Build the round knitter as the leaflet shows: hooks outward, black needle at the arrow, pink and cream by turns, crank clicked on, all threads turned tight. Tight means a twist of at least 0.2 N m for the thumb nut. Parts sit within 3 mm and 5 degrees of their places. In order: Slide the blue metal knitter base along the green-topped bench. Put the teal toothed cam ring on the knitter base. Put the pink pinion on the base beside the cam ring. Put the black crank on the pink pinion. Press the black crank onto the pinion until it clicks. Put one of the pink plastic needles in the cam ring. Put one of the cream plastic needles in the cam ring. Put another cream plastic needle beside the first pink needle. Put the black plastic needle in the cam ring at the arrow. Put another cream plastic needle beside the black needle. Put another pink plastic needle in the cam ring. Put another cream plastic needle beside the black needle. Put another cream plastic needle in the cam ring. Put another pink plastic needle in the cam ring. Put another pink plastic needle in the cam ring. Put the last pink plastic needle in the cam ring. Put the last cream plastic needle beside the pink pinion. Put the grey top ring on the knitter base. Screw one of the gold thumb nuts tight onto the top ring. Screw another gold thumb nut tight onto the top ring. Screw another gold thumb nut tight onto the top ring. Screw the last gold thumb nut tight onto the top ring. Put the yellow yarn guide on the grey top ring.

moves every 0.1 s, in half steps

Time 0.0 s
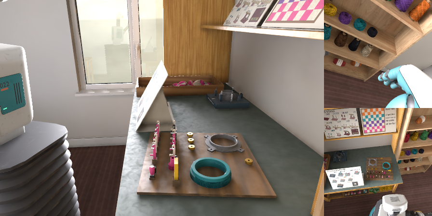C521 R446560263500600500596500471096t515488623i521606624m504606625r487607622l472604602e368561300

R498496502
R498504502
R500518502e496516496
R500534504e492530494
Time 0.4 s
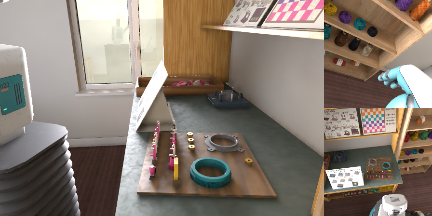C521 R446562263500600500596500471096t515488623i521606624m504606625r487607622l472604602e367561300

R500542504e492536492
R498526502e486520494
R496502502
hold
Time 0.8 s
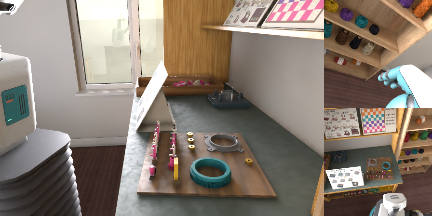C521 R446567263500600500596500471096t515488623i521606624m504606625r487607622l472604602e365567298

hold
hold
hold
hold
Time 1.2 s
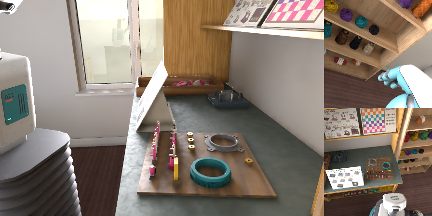C521 R446567263500600500596500471096t515488623i521606624m504606625r487607622l472604602e365566298

Rt500499499i500502499
Rt500492497i500509496m500505498r500502499
Rt498484492i500519489m500514492r500510495l499505497
Rt499481488i500522484m500516489r500514491l499510493
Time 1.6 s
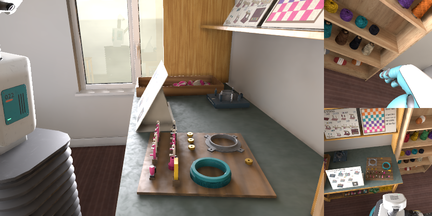C521 R446567263500600500596500471096t514476618i521616619m504615621r487613619l471607601e365566298

Rt502484487i500517487m500515488r500520485l498517486
Rt502491491i500511490m500512490l499513488
Rt500495494i500504495
Rt498498498r500504497l500505495
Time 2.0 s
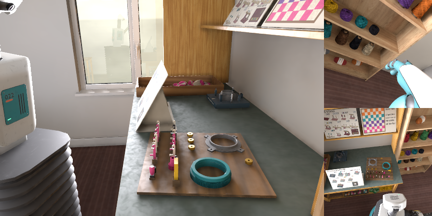C521 R446567263500600500596500471096t515464607i521630607m504630609r487629606l470621588e365566298

Rt499499499l499504495
hold
R500496502498500498500
R500494498496500498500l500501499
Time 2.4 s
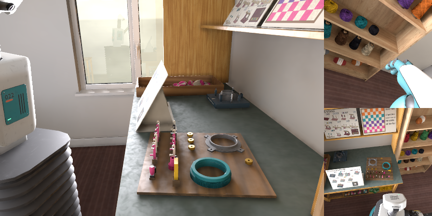C521 R446567263501600499596499471096t515464606i521630607m504630609r487631605l469625584e365566298

R502492494494502496500
R504490490492502492500
R506490488490502490500
R504486486488500490500
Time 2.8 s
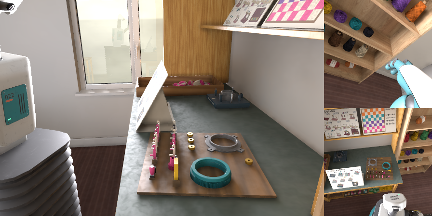C521 R447566261504600495595494470096t515463606i521630607m504630609r487631605l469625583e362565298

R508484484486500488500
R510480482484498486500
R512478482482498484500
R514472484478496484500
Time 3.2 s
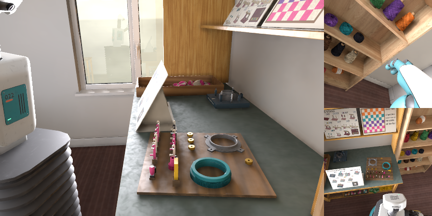C521 R450563256514598483594482472096t515463606i521630607m504630609r487631605l469625583e357561297

R518470486476496482500
R522466490476492482500
R524462494474490480500
R528460500474486480500e472456502
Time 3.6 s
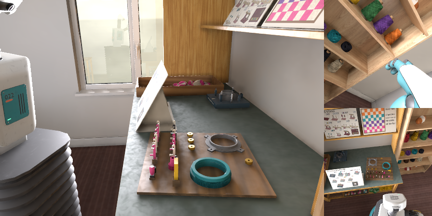C521 R455557253527591468592467482096t515463606i521630607m504630609r487631605l469625583e351554297

R532458508472484480500e474450500
R538458518472480480500e482458504
R540458524474480480500e484444504
R542460530476478480500
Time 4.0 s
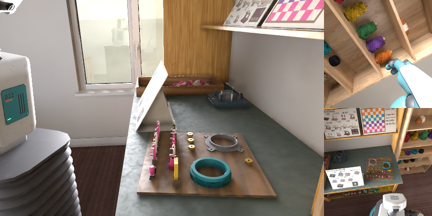C521 R461550255540581458589455498096t515463606i521630607m504630609r487631605l469625583e346544297

R544464536480476480500
R544466540484474480500
R544472544488474480500
R542480546492472482500
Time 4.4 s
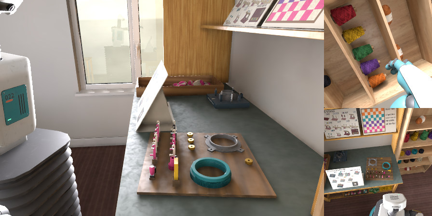C521 R471543262557570457581445518096t515463606i521630607m504630609r487631605l469625583e346532298

R540486550498472486500
R540492554504470490500
R538502560510468494500
R534512564512466500500
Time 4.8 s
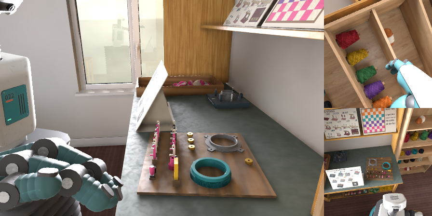C521 R480543273570566473571439534096t515463606i521630607m504630609r487631605l469625583e351521300

R528522568516464506500
R522532572518462512500
R516540574522462518500
R508544574522464522500
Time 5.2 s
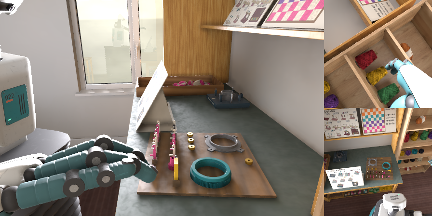C521 R484550288567574499567440544096t515463606i521630607m504630609r487631605l469625583e361514302

R500548574522466528500
R492548570520468530500
R486548566520470532500
R482546560518474534500
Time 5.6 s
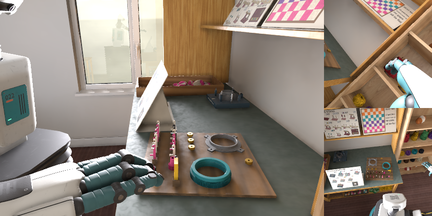C521 R482561302548585523569447550096t515463606i521630607m504630609r487631605l469625583e371510304

R480542552516476532500
R478536546514480530500
R478532540514482528500
R480526534510486524500
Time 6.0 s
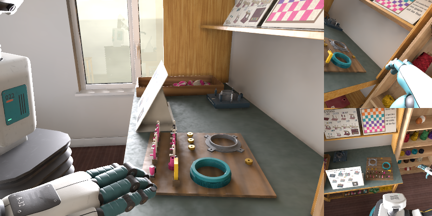C521 R477568310527589536571456555096t515463606i521630607m504630609r487631605l469625583e379510305

R484520526508488520500
R486512520504492514500
R492506512502496510500
R494500508
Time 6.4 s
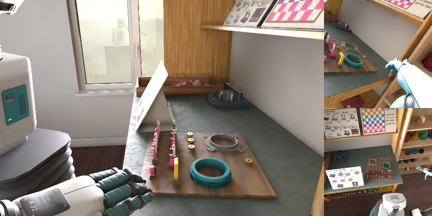C521 R475572313517590540573461557096t515463606i521630607m504630609r487631605l469625583e382510306

hold
hold
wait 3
R498494504
R498492506
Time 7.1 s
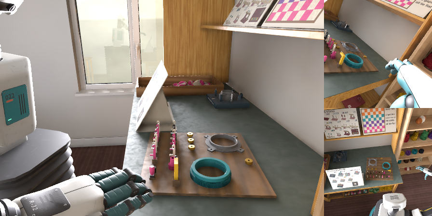C521 R475571314517590540573462557096t515463606i521630607m504630609r487631605l469625583e382510306

hold
R498496504
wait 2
E493499
E472496
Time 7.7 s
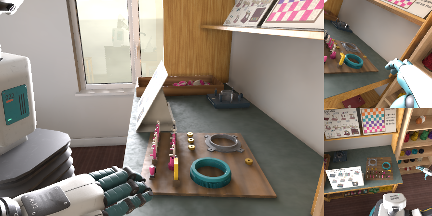C521 R475571314517590540573462557096t515463606i521630607m504630609r487631605l469625583e382509306

E440491
E405486
E375481
E356479
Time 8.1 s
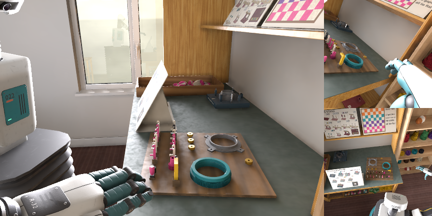C521 R475571314517590540573462557096t515463606i521630607m504630609r487631605l469625583e382509306

E349478
E356479
E374481
E404486
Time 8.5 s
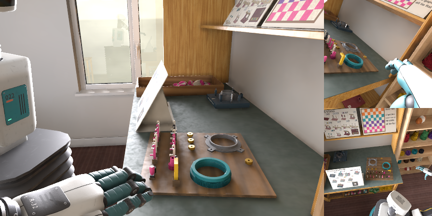C521 R475571314517590540573462557096t515463606i521630607m504630609r487631605l469625583e382509306

E442491
hold
hold
hold
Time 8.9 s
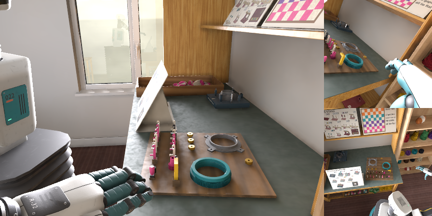C521 R475571314517590540573461557096t515463606i521630607m504630609r487631605l469625583e382509306

hold
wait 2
B500501501
B501505507
B503514519
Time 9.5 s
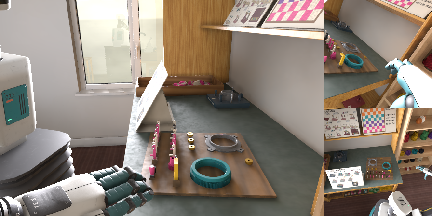C521 R475571315517590540572461557096t515463606i521630607m504630609r487631605l469625583e383509307

B506524534
B508535548
B509543560
B509550569
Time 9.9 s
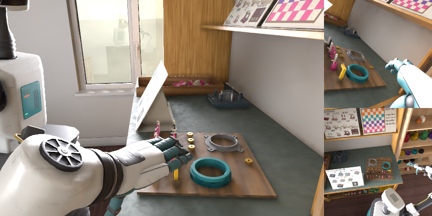C521 R495571342511590542565461566096t515463606i521630607m504630609r487631605l469625583e405509322

B510554574
B510556578
B510556578
B510555576
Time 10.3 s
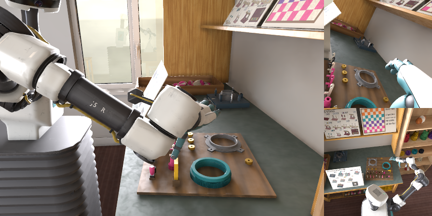C521 R520571393502590543549462578096t515463606i521630607m504630609r487631605l469625583e435509353

B509550569
B508544561
B507536550
B506527538
